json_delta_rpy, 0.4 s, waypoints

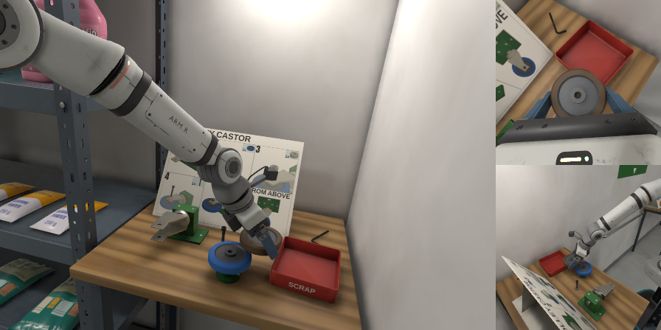R 663 -197 91, 47 -23 -85, -45 -89 0, 98. Base. Camera 148 -485 469, 79 53 -32, 58 -81 10

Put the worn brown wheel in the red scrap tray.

{"arm": {"position": {"x": 88.5, "y": -96.4, "z": -7.0}, "rotation": {"roll": -0.4, "pitch": -0.2, "yaw": -4.1}, "grip": 0.81}}
